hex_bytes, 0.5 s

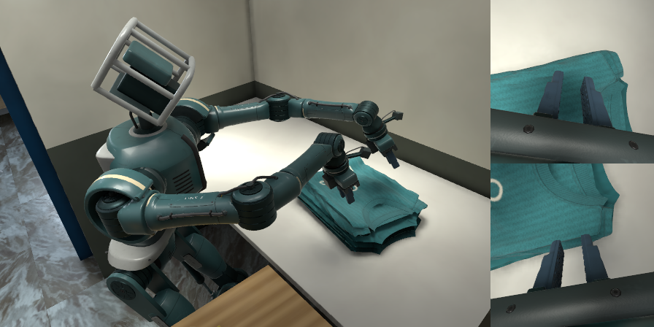R 242 664 830, 31 94 13, 37 1 -93, 23. L 429 660 987, 49 87 -2, 7 -6 -100, 23. Base. Camera 1640, -5 53 84, 100 9 0

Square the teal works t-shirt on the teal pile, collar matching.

8626C0A0C8618996DAD126E28A59CC75F8CBAC5D13800800800
